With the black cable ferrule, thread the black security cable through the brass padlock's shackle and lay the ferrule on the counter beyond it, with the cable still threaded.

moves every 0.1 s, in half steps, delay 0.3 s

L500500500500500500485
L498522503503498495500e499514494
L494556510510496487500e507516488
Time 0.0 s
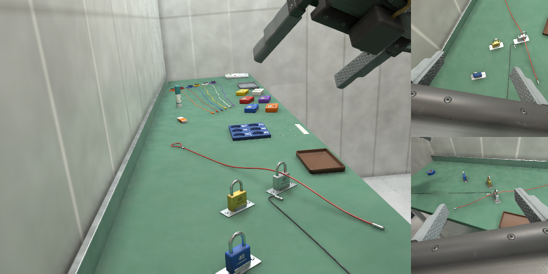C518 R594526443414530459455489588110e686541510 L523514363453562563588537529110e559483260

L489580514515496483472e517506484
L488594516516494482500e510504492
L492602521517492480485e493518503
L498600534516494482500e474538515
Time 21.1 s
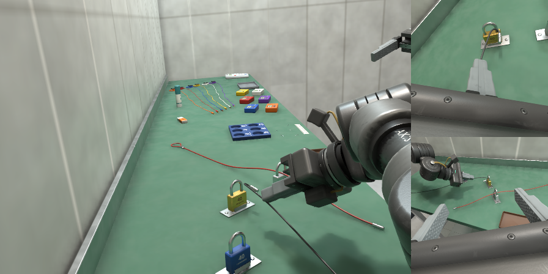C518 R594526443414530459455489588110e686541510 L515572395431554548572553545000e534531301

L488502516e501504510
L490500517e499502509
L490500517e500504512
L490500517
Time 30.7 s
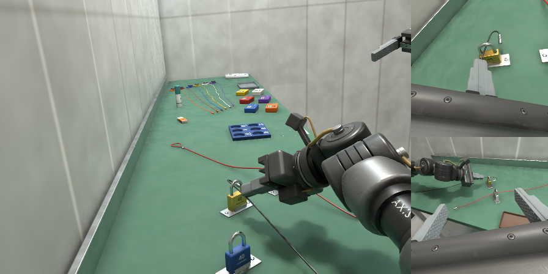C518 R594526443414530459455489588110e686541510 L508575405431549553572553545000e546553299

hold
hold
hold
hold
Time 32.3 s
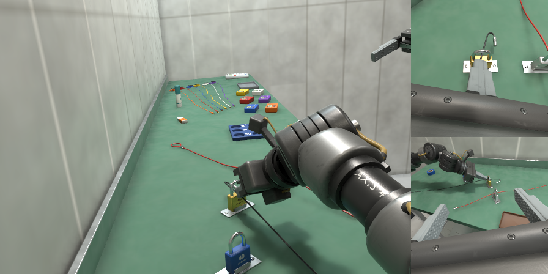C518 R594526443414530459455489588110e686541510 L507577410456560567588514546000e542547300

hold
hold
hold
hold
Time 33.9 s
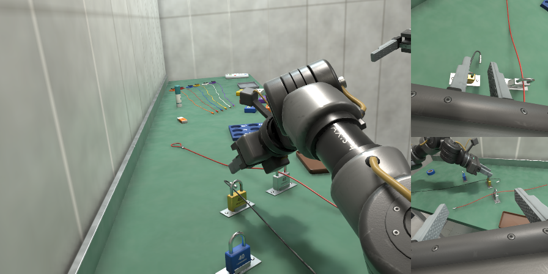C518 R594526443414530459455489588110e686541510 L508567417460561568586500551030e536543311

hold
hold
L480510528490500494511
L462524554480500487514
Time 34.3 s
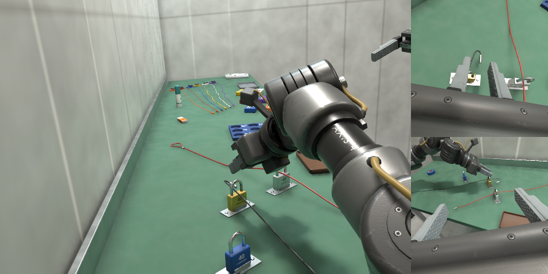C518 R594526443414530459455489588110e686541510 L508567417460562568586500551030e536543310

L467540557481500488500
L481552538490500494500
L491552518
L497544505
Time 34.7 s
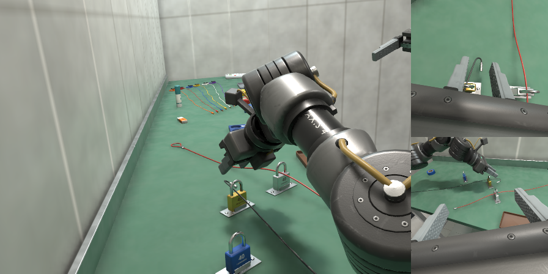C518 R594526443414530459455489588110e686541510 L502572426464571561586500551044e534542325

L501526503500498500500
L501510503
hold
hold
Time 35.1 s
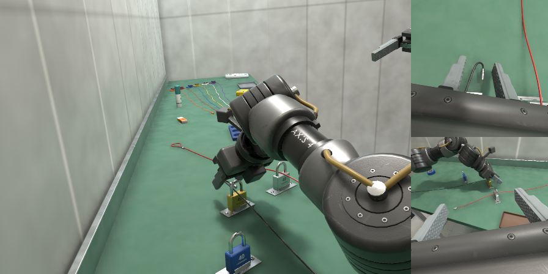C518 R594526442414530459455489588110e686541510 L501581429465572560586500551044e535546327

L501500498500500500460
L501500498500500500460
L500500500500500500460
hold
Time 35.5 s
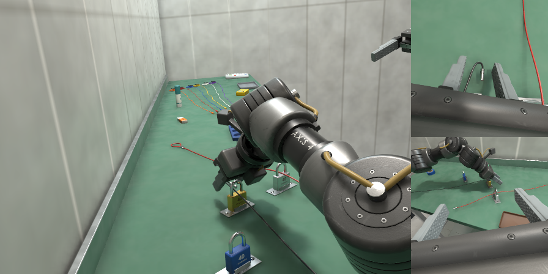C518 R594526443414530459455489588110e686541510 L501581429464572560586500551041e535546327

hold
hold
hold
hold
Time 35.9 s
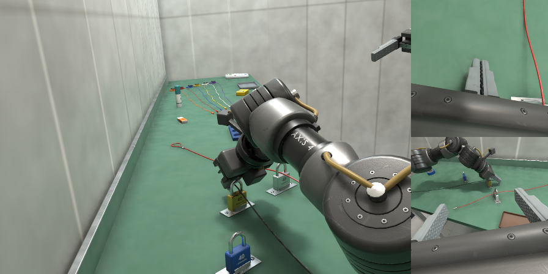C518 R594526443414530459455489588110e686541510 L501581429464572560586500551002e535546327

L497478512
L491458525
L475462541
L457480555
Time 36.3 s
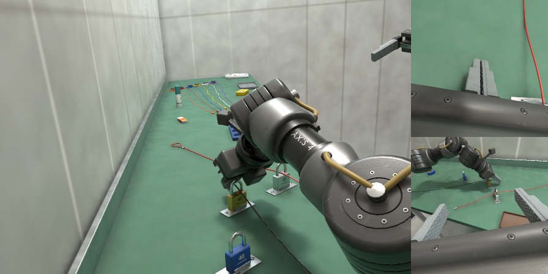C518 R594526443414530459455489588110e686541510 L500578430464572560586500551002e535545328

L442496560505500503500
L434510558509500505500
L428520557510500506500
L430522553511500509500
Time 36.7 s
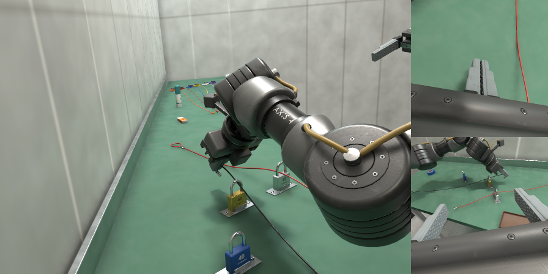C518 R594526443414530459455489588110e686541510 L490575442464571561586499551001e533541340

L438528547509498508500
L449532537507498507500
L471534520
L490530505503500502500
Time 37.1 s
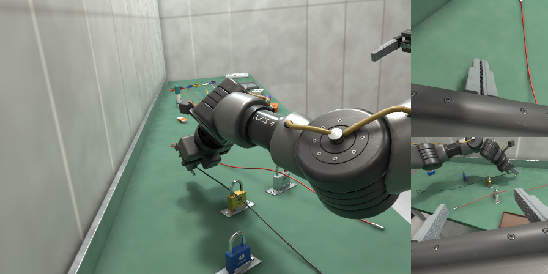C518 R594526443414530459455489588110e686541510 L477580452462565565586500551001e535539352

L499518497
hold
L502514497
hold
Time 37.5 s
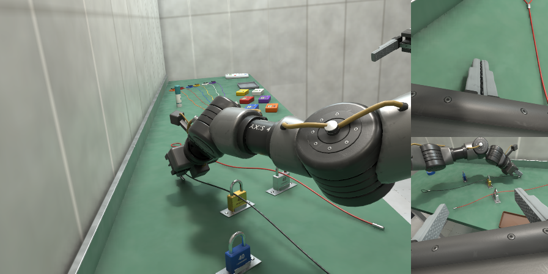C518 R594526443414530459455489588110e686541510 L474584455460562568586500551001e536540356

L502512497497500498540
hold
L502512497
hold
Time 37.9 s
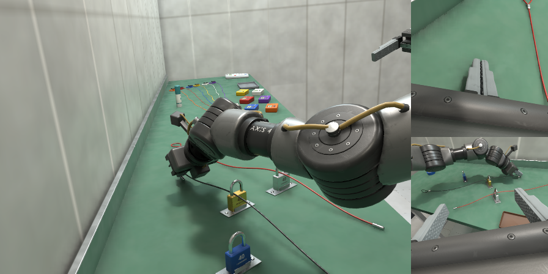C518 R594526443414530459455489588110e686541510 L474584455460562567586500551001e536540356

hold
hold
hold
L502476497
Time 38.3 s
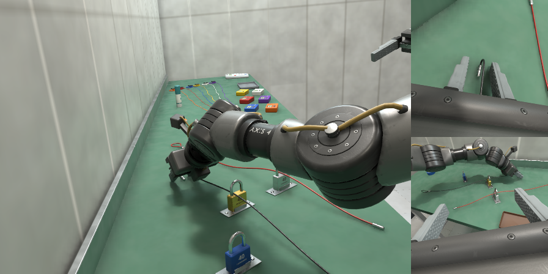C518 R594526443414530459455489588110e686541510 L474586455460563567586500551041e536541356

L504446493500500500511
L507426485
L513422480500500500536
L518426467e487488464
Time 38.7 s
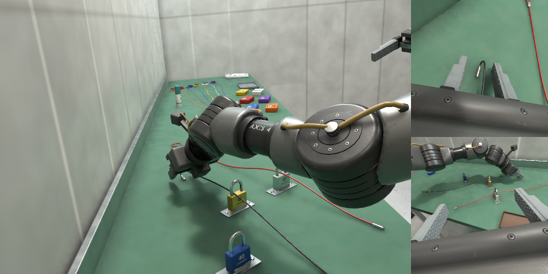C518 R594526443414530459454489588110e686541510 L474578454460563567586500551051e535539354

L524428456500500500540e487490457
L529434450500500500530
L531436449
L524454461
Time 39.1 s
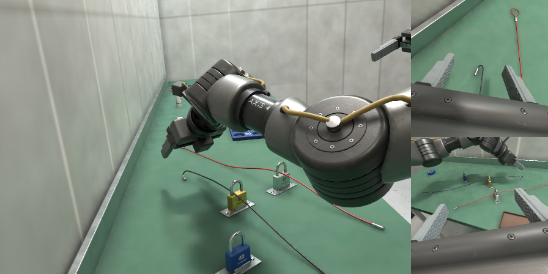C518 R594526443414530459454489588110e686541510 L479562446460563567586500552102e532536346

L510482483
L501498498
hold
hold
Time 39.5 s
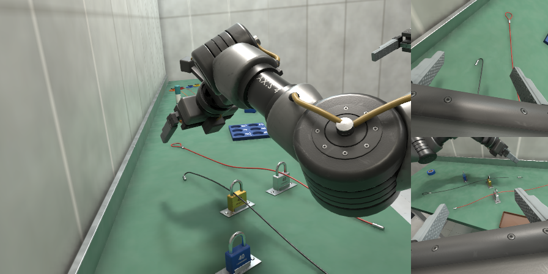C518 R594526443414530459455489588110e686541510 L483554439460563567586500552110e530533338

hold
hold
hold
hold
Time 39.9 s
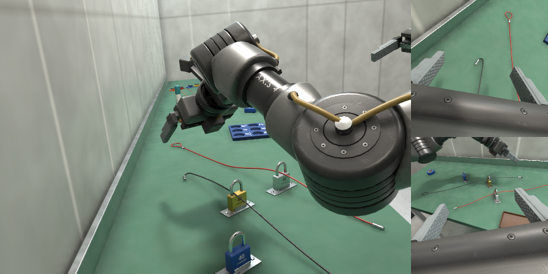C518 R594526443414530459455489588110e686541510 L483554439460563567586500551110e530533338

hold
hold
hold
hold
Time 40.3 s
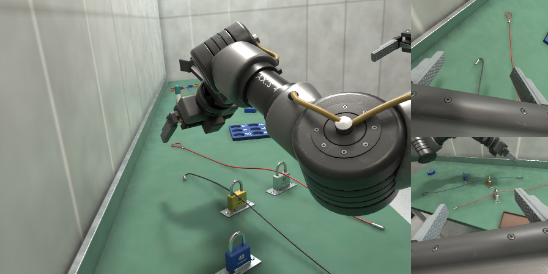C518 R594526443414530459455489588110e686541510 L483554440460563567586500551110e530533338

hold
hold
hold
hold
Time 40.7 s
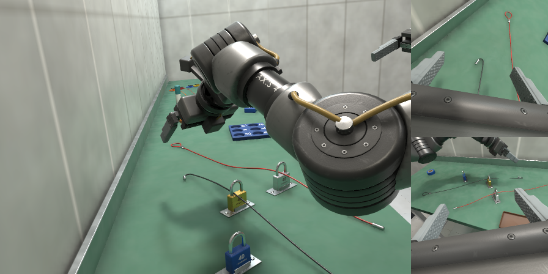C518 R594526443414530459455489588110e686541510 L483554440460563567586500551110e530533338

hold
hold
hold
hold
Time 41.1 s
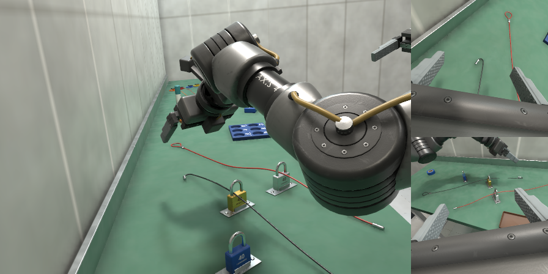C518 R594526443414530459455489588110e686541510 L483554440460563567586500551110e530533338

hold
hold
hold
hold
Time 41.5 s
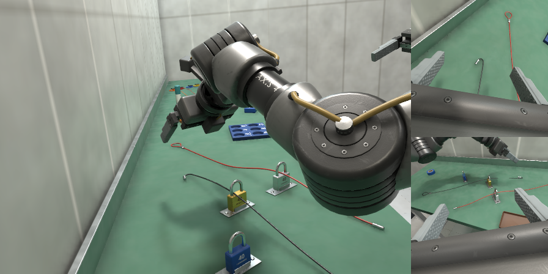C518 R594526443414530459455489588110e686541510 L483554440460563567586500551110e530533338

hold
hold
hold
hold
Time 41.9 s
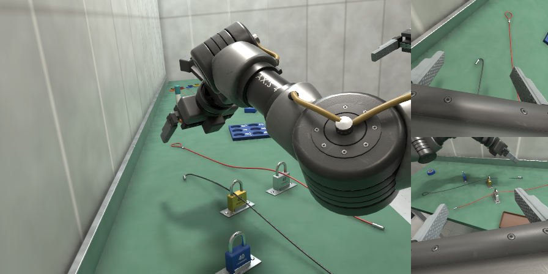C518 R594526443414530459455489588110e686541510 L483554440460563567586500551110e530533338

done
